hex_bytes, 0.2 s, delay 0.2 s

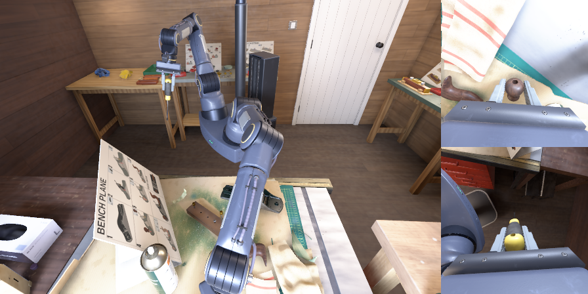R -277 351 983, -20 97 -17, -97 -21 -9, 32. L -24 635 206, -8 99 15, -89 0 -46, 38. Base. Camera 670, -3 59 80, 100 5 0

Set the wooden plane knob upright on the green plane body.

800800800800800800FEE79C7FC5BE800800800B26800800800
